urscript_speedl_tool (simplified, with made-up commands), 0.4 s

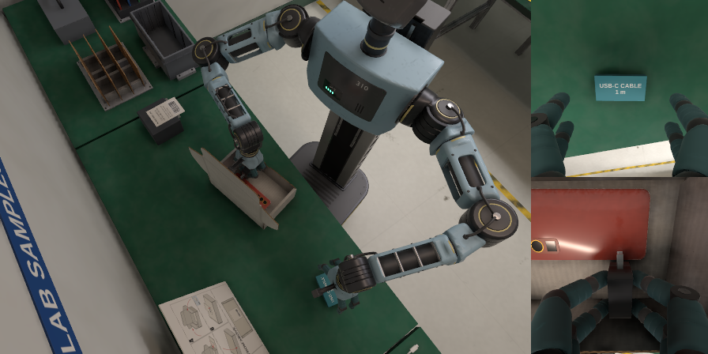R -28 1060 500, 0 100 1, -74 0 67, 17, tips 19 -16 129, 19 17 130, -19 17 130, -19 -16 130. L 222 998 110, 0 100 0, -36 0 93, 108, tips 19 63 131, 19 -62 131, -19 -62 131, -19 62 131. Base. Camera 1102, 2 91 40, 100 -2 0

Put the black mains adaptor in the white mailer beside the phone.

right: speedl(in_tool([0.001, -0.001, 0.000, 0.00, 0.00, 0.00]), a=5)
right: rq_move(212)
right: set_thumb([0.000, -0.068, 0.033])
right: set_index([0.000, 0.105, 0.068])
right: set_middle([0.000, 0.105, 0.068])
right: set_ring([0.000, -0.101, 0.064])
left: speedl(in_tool([0.000, 0.000, 0.000, 0.00, 0.00, 0.00]), a=5)
left: rq_move(8)
left: set_thumb([0.000, 0.000, 0.000])
left: set_index([0.000, 0.000, 0.000])
left: set_middle([0.000, 0.000, 0.000])
left: set_ring([0.000, 0.000, 0.000])
set_base([0.000, 0.000, 0.000])
